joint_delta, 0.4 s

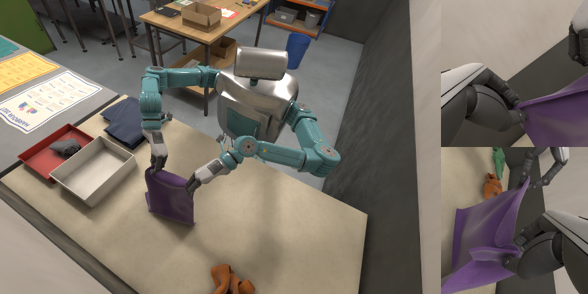R joints 122 28 -84 75 92 -59 -24, 696 -93 1045, 44 -9 -90, 39 91 10, 2, tips 17 41 123, 20 58 125, 4 59 125. L joints 121 35 -86 96 52 -54 67, 696 78 1067, 44 -28 -85, -86 15 -49, 0, tips 16 -41 123, 20 -56 125, 5 -55 124. Torso joints 156. Base. Camera 923 282 1684, -55 -29 -79, -54 84 7

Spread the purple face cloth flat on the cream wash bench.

R499536497601480497561498t500513495i500489496m501494497 L495538503592480455541500t501484494i500512495m500504498 B500500500
